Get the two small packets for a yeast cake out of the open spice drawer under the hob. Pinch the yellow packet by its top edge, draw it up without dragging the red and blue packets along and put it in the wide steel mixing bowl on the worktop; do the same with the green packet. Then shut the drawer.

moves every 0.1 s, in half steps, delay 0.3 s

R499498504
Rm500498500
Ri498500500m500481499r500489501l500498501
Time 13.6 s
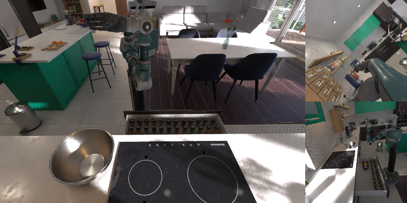C539 R442525412442500418420481557096t515488623i521606624m504606625r487607622l472604602e483613439

Ri496500500m500456485r500458494l502476507
Ri495500500m502446462r502437467l506446496
Rm502460457r503451448l507440468
Ri498500500m502484470l505463455
Rl501490466
Rm500499494l500500486
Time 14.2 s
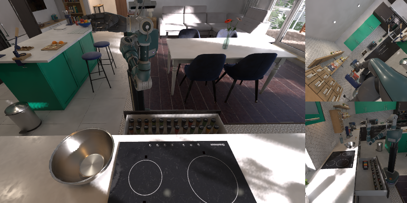C539 R442525412442500418420481557076t515488623i517605624m505552598r489549601l476561605e483613439

Rm500500496r500500498l500502495
Rr500501496l500501497
R501500504498500502500
R502500502495502505500r500500498
R504500501494502511500r500500499e489524506
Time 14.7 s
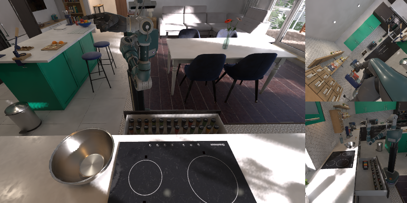C539 R442525412442500418420481557072t515488623i515606624m506544575r490540569l479539561e483613439

R505502497491504515500e488532510
R509502496488504518500e481538513
R511502496486502522500e475544516
R515504495483500527500e468552518
R522508494482498531500e463556524
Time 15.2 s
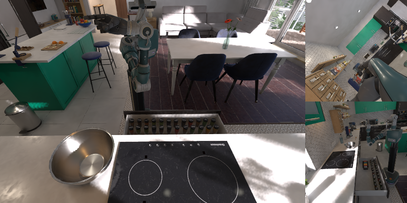C539 R443525410441489420423477560072t515488623i515606624m506544575r490540566l478539560e480619441

R528510491483496535500e458560529
R534512490482492539500e451560534
R543518488482486543500e444562536
R550524485483482548500e439562541
R558534484486476550500e434558549
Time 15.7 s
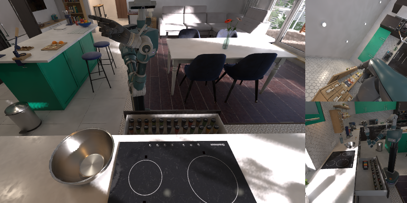C539 R450526408451460423430464562072t515488623i515606624m506544575r490540566l478539560e471634447

R566544484492470551500e427554553
R570556483496466552500e422548557
R575570481503460551500e419542560
R576586484508456552500e415536563
R574600487515454552500e411528565
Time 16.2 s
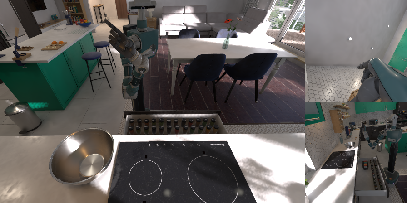C539 R468536402495439421439440551072t515488623i515606624m506544575r490540566l478539560e453649461

R567614490523454549500e410518567
R560626495532454547500e410510567
R551636499538456546500e411500565
R536642505543460543500e413492563
R521644510548464539500e415484561
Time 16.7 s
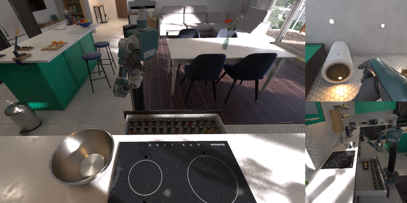C539 R488561398547459422457412520072t515488623i515606624m506544575r490540566l478539560e435655475

R506644513552470536500
R489642516553478534500
R474634520551484534500e427466551
R463624524551488532500e430460546
R457614524549492530500
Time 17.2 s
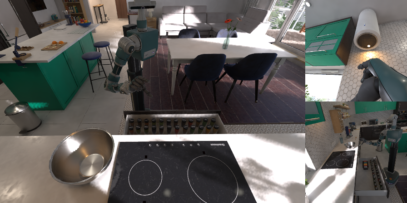C539 R495602400577514438493405470072t515488623i515606624m506544575r490540566l478539560e414653492

R452602526544496527500e449462535
R450588525540500524500e454462530
R452576526536502523500
R455562524531502520500
R461550521526502515500e470470517
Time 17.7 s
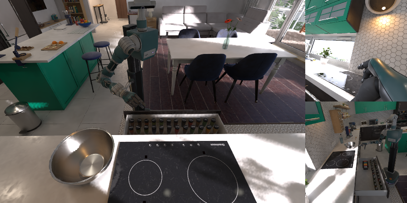C539 R484635407572557460520429433072t515488623i515606624m506544575r490540566l478539560e397644505

R468538518520502512500e476474510
R477528514514502511500e482482507
R486516510509502508500e489488504
R495506505
hold
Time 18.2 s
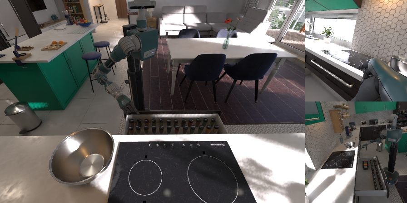C539 R472651413560576476527452417072t515488623i515606624m506544575r490540566l478539560e389636511

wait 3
R504500503
hold
hold
R504502501502500500500
R512514500504502501500t500501500i500499500
R520532502506506503500t500510503i500490503m500500498r500500499l501500499
R532556502511512506500t500502500i500499500m500500499r499500500l501500500
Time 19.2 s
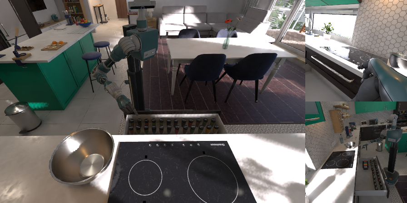C539 R471652414559577477528454416072t515488623i515606624m506544575r490540566l478539560e388636511

R542576502517516509500t500501500i500499500r499500500
R551588501521520510500t500499500m500500501r500500501
R553596502524522513500
R553598502524522513500
R551600501522520512500e586540500
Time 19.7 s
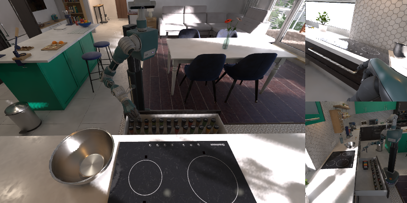C539 R479669414552583480519466408066t515492624i515601625m506544574r490540566l479539560e406651514

R546602503520518512500r500500499e554522484
R540600501520518512500e532512471
R532592502515514509500e521508473
R522582502507510505500e512504480
R511564504504504503500e499500484
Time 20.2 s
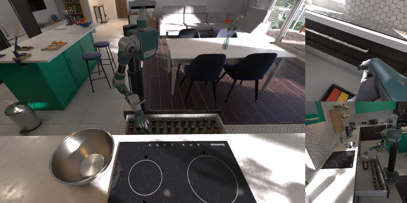C539 R491693414541590489505486401066t515492624i515601625m506544574r490540566l479539560e424661514

R504542503e496498489
R500520502
hold
hold
hold
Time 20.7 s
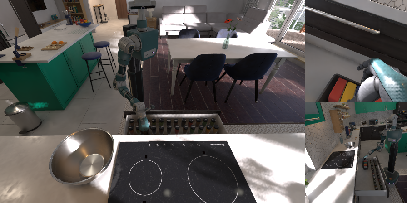C539 R495711414537592492500492400066t515492624i515601625m506544574r490540566l479539560e427662509

hold
hold
R498498502
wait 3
R502514502
R502530502500498500500
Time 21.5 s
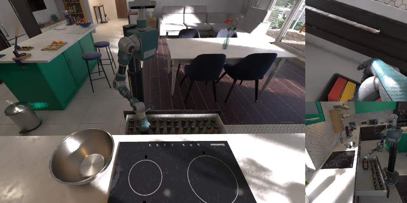C539 R494711414537592492500492400066t515492624i515601625m506544574r490540566l479539560e427661509

R503542505
R501548504
R501548504
R502544502
R502538502
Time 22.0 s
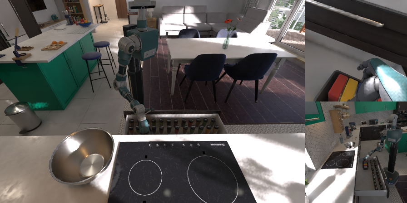C539 R495720414538592493501492400066t515492624i515601625m506544574r490540566l479539560e429662509

R500532502
R500518502
hold
R500498502
Rt500503500i500495501
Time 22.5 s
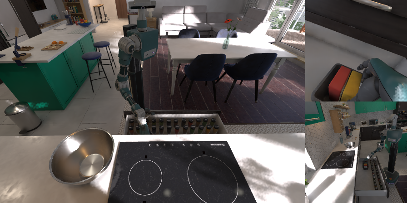C539 R495729414538592493501492400066t515492624i515601625m506544574r490540566l479539560e432663508

Rt500508500i500489501
Rt500512500i500486500
Rt500511500i500489500
Rt500511500i500496500
Rt500502500i500497500
Rt500506500i500491500m500500498r500500498l500500498
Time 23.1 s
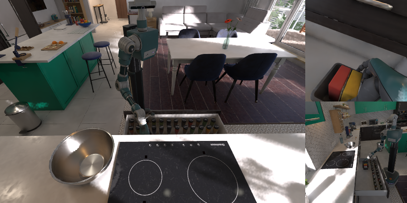C539 R495729414538592493501492400049t515502625i515588625m506544574r490540566l479539560e432663508

Rt501511500i501485499m500500497r500500497l500500497
R500496502t501514500i501485499m500500497r500500497l501500497
R500484502t501516499i501484499m500500497r500500497l501501497
R500468502m500500497r500500497
R500448500m500500497r500500497l500500498
R502430500m500500497r500500497l500500498
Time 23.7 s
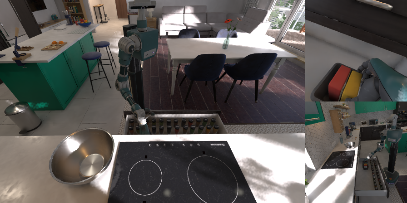C539 R495729414538592493501492400044t515505624i515585625m506544571r490540563l479539557e431663508

R502420500e471492494
R500420502500498500500t500516500m500500497r500501497l500501498e471490491
R500424502e477492492
R502428500m500500497l500501498e483494491
R502444500e488496490
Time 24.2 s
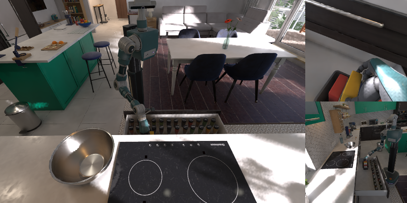C539 R495712414537592492501491400044t515506624i515585625m506544567r490540559l479540553e426661508

R500462500m500501498r499501499l500501499e491496492
R500482502e495498495
Re498498498
R502498502r500502499
hold
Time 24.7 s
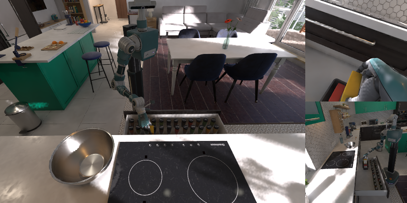C539 R495698414537592493502492400044t515506625i515585625m506544563r490541557l478541551e424660507

R500496502
R500482502498502500500
R500462500
R502436500496504499500
R500414498494506501500
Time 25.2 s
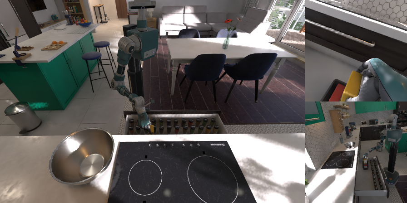C539 R495697414537592493502492400044t514506625i515585625m506545563r490543556l478542551e423660507

R500398498494506501500e502500478
R502390498494506501500e504500466
R501388496494508501500e512500459
R499388494494508501500
R496388491492508500500t502516499
